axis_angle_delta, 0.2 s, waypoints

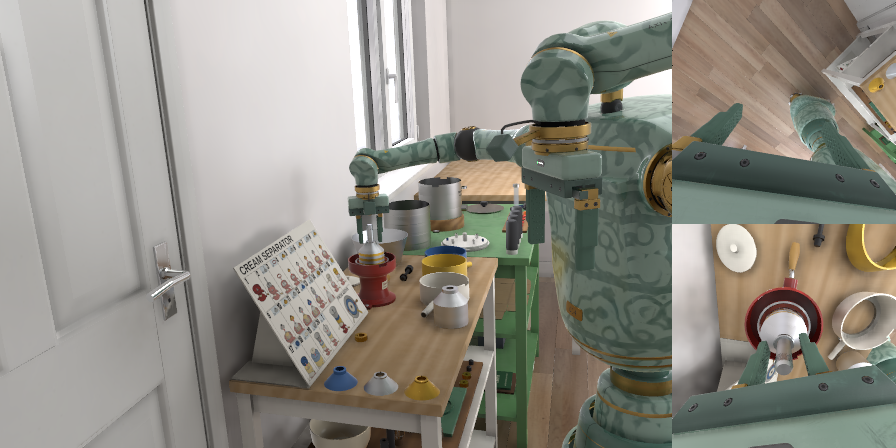R 430 -614 184, 0 0 -100, -99 12 0, 42. L 390 380 424, 0 0 -100, 0 -100 0, 110. Base. Camera 769 1093 662, -14 -96 -24, -98 16 -8

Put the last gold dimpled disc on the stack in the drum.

right position: 0.0 0.0 1.1; rotation: 0.17 -0.95 -0.27 0.1
base: 0.0 0.0 0.0
